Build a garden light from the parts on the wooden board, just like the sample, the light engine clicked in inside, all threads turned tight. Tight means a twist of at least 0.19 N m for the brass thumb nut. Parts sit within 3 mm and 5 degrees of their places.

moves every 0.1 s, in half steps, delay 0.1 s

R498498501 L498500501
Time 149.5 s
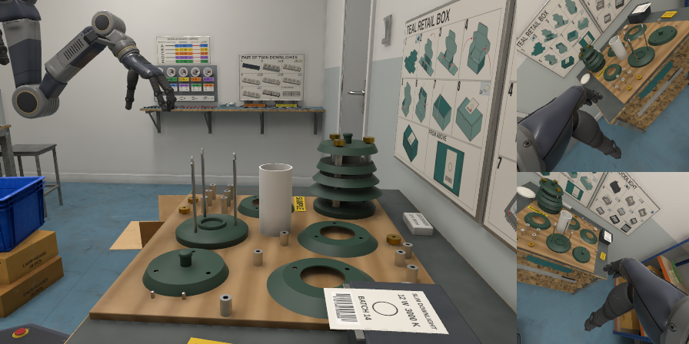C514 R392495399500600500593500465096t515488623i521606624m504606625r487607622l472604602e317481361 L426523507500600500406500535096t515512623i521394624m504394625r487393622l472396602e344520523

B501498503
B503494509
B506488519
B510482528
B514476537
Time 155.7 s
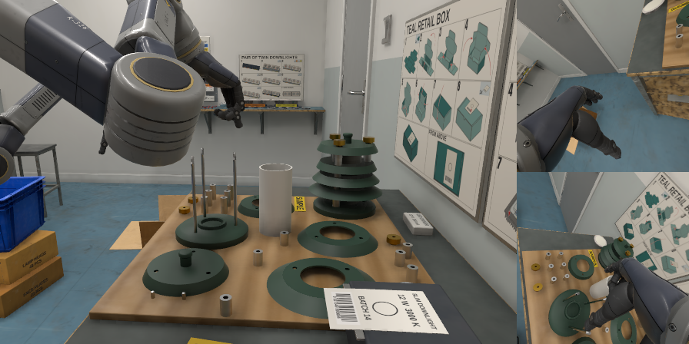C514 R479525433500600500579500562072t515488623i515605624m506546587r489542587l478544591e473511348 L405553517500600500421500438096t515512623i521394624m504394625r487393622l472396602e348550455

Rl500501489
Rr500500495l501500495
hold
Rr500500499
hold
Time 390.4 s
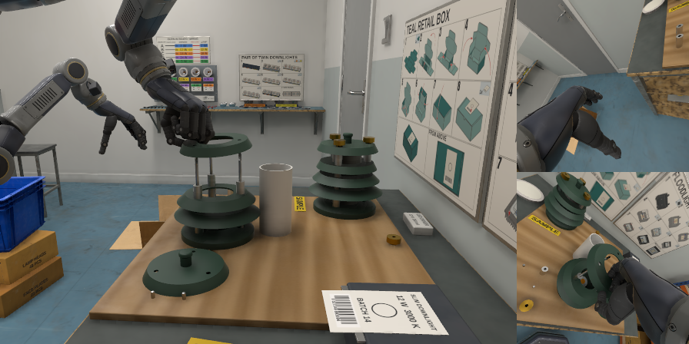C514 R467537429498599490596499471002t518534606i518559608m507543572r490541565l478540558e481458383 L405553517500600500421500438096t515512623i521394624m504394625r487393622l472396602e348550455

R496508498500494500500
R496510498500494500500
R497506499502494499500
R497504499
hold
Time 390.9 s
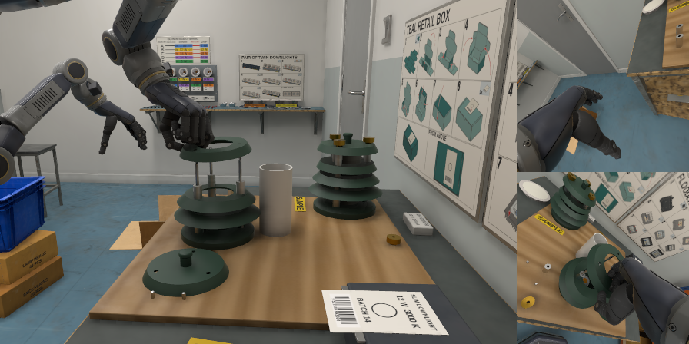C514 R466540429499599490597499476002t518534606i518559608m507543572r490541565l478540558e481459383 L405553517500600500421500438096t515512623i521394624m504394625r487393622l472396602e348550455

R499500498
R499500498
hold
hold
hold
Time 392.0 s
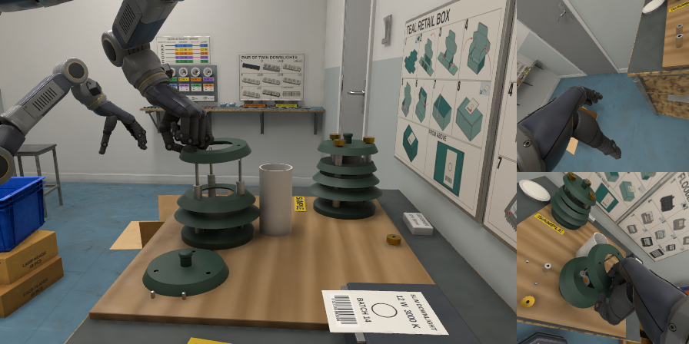C514 R466540429499599490597499475002t518534606i518559608m507543572r490541565l478540558e482460383 L405553517500600500421500438096t515512623i521394624m504394625r487393622l472396602e348550455

hold
R499498498499496498500
R499498498499492498500
hold
hold
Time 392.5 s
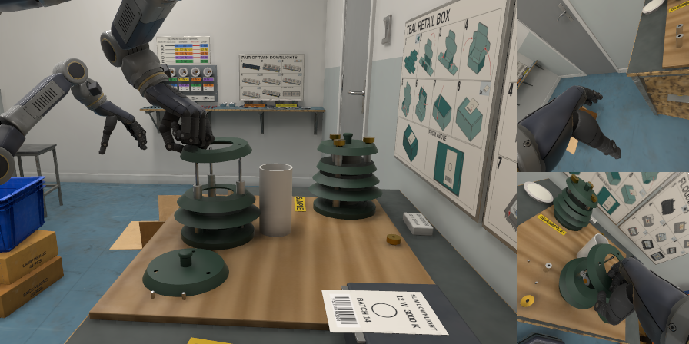C514 R466540429500599489598498479002t518534606i518559608m507543572r490541565l478540558e482459383 L405553517500600500421500438096t515512623i521394624m504394625r487393622l472396602e348550455

hold
R497500495
R496502493500498500500
hold
R498500497
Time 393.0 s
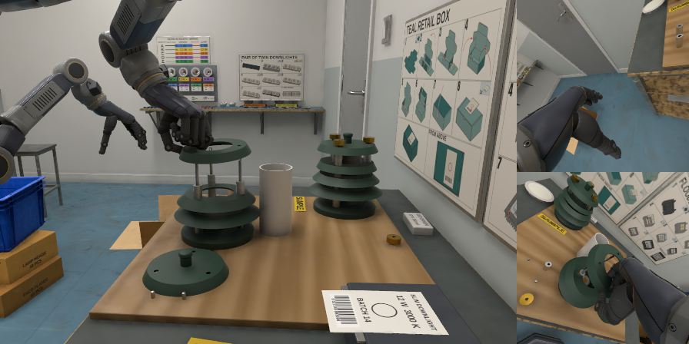C514 R466540428499599489598498480002t518534606i518559608m507543572r490541565l478540558e482459382 L405553517500600500421500438096t515512623i521394624m504394625r487393622l472396602e348550455

hold
hold
hold
R499496503
R499496506
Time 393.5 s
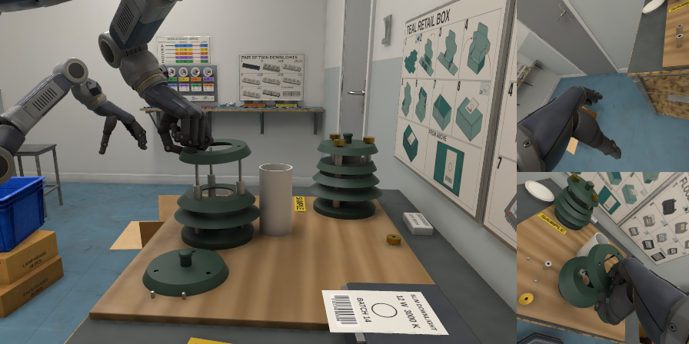C514 R466541428499599489598498480002t518534606i518559608m507543572r490541565l478540558e482460382 L405553517500600500421500438096t515512623i521394624m504394625r487393622l472396602e348550455

R499496503500502500500
hold
hold
hold
hold
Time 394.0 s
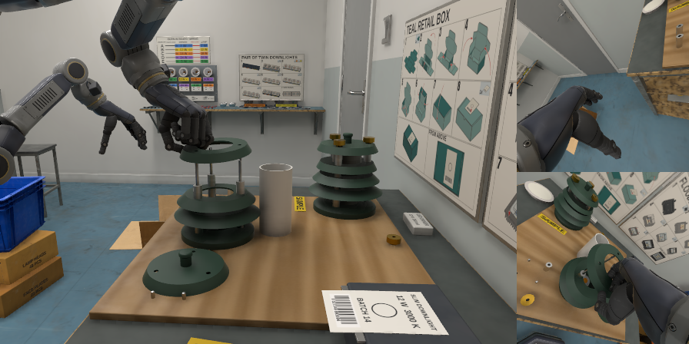C514 R466540429499599489598499479002t518534606i518559608m507543572r490541565l478540558e482460382 L405553517500600500421500438096t515512623i521394624m504394625r487393622l472396602e348550455

R499502498500502500500
R499506498
R499508498
R497508499
R497510499
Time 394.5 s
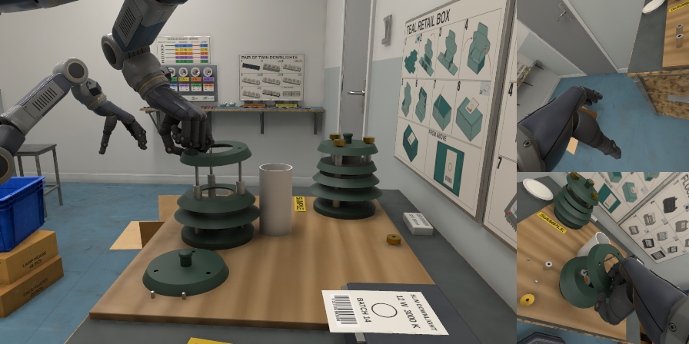C514 R466542429499599489598499478002t518534606i518559608m507543572r490541565l478540558e482461382 L405553517500600500421500438096t515512623i521394624m504394625r487393622l472396602e348550455

R499510498
R499508498e499500506
R499504498
R499502498
hold
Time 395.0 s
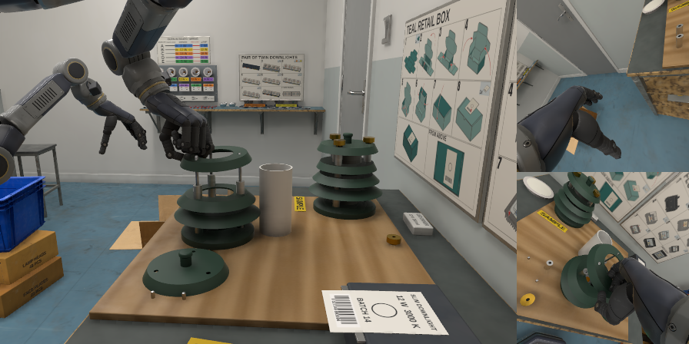C514 R466544429499599489598499478002t518534606i518559608m507543572r490541565l478540558e482461384 L405553517500600500421500438096t515512623i521394624m504394625r487393622l472396602e348550455

hold
hold
R497512499
R498528501
R500538500
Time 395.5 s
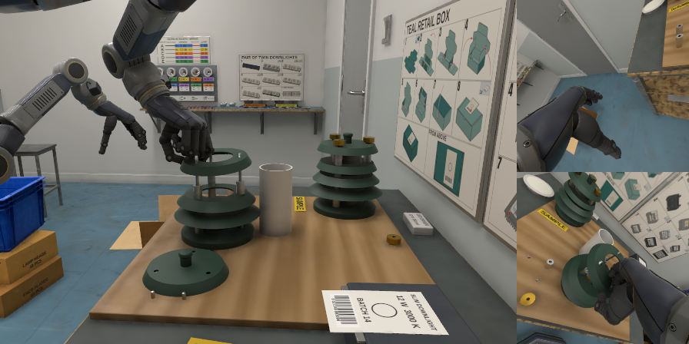C514 R466547429499599489598499478002t518534606i518559608m507543572r490541565l478540558e482463384 L405553517500600500421500438096t515512623i521394624m504394625r487393622l472396602e348550455

R499540498
R499534498e499516513
R499526498
R497514499
R497504499
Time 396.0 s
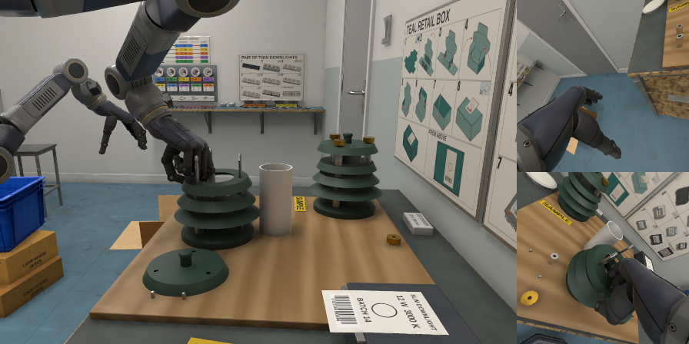C514 R466556429499599489598499478002t518534606i518559608m507543572r490541565l478540558e482468387 L405553517500600500421500438096t515512623i521394624m504394625r487393622l472396602e348550455

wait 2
Ri500499499
Ri500499500
Rt500498500i500502500
Rt500496501i500503500
Rt500495501i499504500
Rt500493501i499509499
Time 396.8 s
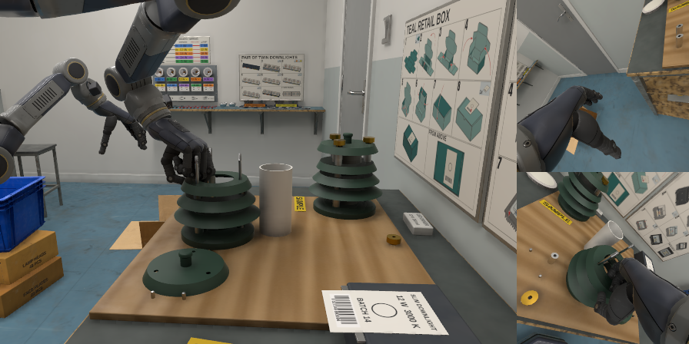C514 R466556429499599489598499478005t518532606i518560609m507544572r490541565l478540558e482469387 L405553517500600500421500438096t515512623i521394624m504394625r487393622l472396602e348550455

Rt499487501i498518498m500500501r500500501l500500501
Rt497485507i497526505m499500502
Rt497486507i498517507
Rt497492504i499505505m499500502
Rt499496501i500497502m500500502
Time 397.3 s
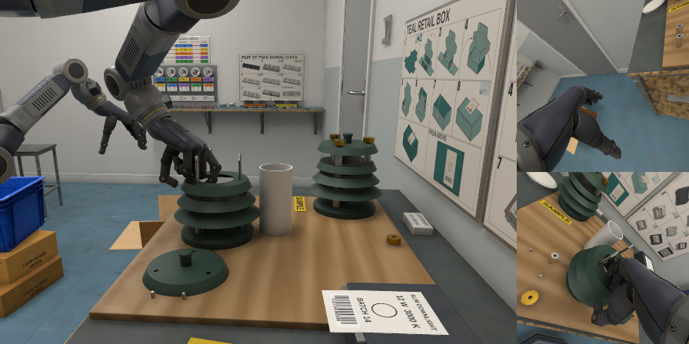C514 R466556429499599489598499478035t516514613i515587613m506543573r490541566l478540559e482469387 L405553517500600500421500438096t515512623i521394624m504394625r487393622l472396602e348550455

hold
R499494498
R499478498
R501460497
R499448498m500500499
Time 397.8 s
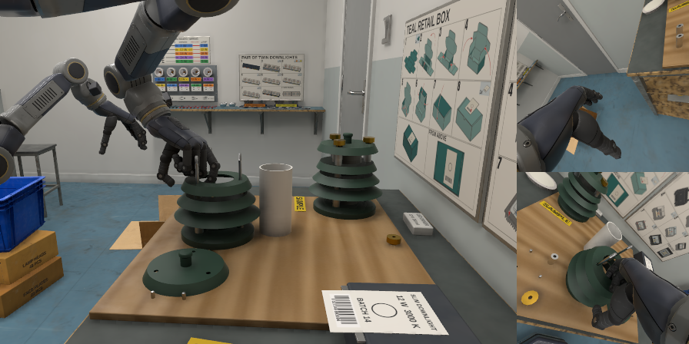C514 R466554429499599489598499478038t515510614i515584615m506543575r490541566l478540559e482468386 L405553518500600500421500438096t515512623i521394624m504394625r487393622l472396602e348550455

R499450498
R499460498e498472489
R499474498e497478495
hold
hold
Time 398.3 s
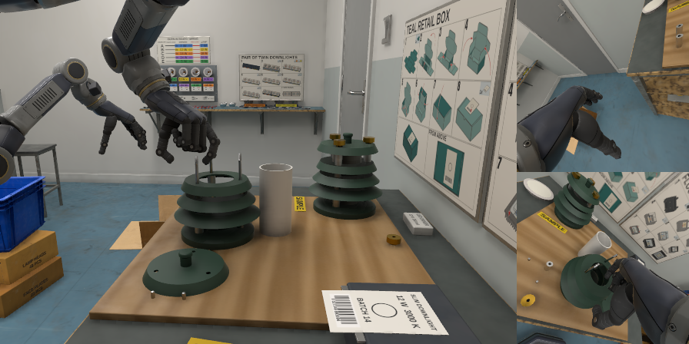C514 R466543429499599490598499478038t515510614i515584615m506543574r490541566l478540559e482461383 L405553517500600500421500438096t515512623i521394624m504394625r487393622l472396602e348550455

hold
Rt501499501i500501501
Rt501495505i499506506
Rt503488509i499514509
Rt497482508i501515508
Rt498485504i502511503
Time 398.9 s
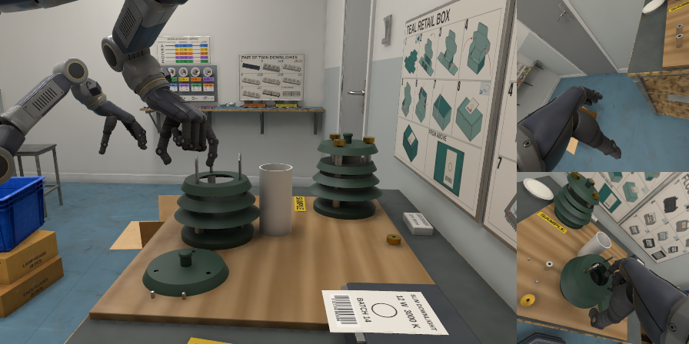C514 R466542429499599489598499478053t517502621i514595623m506543574r490541566l478540559e482460383 L405553517500600500421500438096t515512623i521394624m504394625r487393622l472396602e349550455

Rt501491501i501507500
Rt501495500
Ri500503499
hold
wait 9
R497482499t500509502i500489502
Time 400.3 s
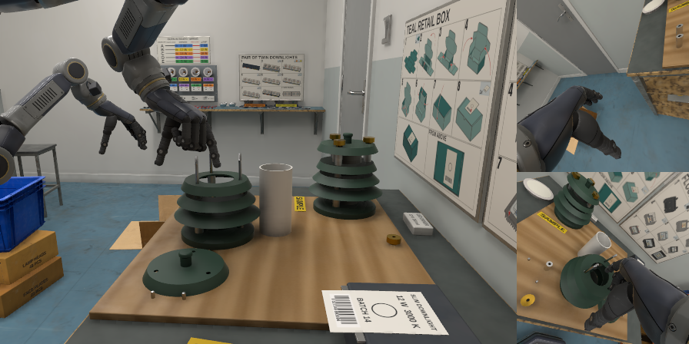C514 R466542429499599489598499478072t515488623i515606624m506543574r490541566l478540559e482460383 L405553517500600500421500438096t515512623i521394624m504394625r487393622l472396602e348550455

R498464501502500499500t500516502i500482502
R499448510504502499500t500515501i500484501
R500444522506504498500t500510500i500488500
R503464544512508497500t500509499i500488500e494484516
R505490566520512494500t500511500i500488500e493502536
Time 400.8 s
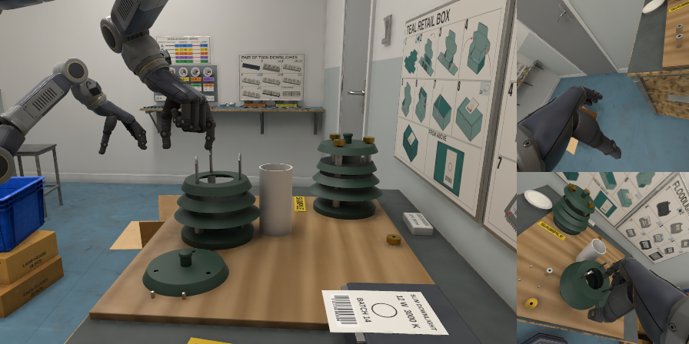C514 R467532432500600492597499477046t515504625i515587625m506543574r490541566l478540559e481456382 L405553517500600500421500438096t515512623i521394624m504394625r487393622l472396602e348550455

R508514574523514495500t500511500i500488500e494520545
R507528572522512493500t500511500i500490500
R506534568522512493500t500509500i500495500
R504538567522512493500t500509500i500496500
R504538567521512491500t500502499i500494499l501500500
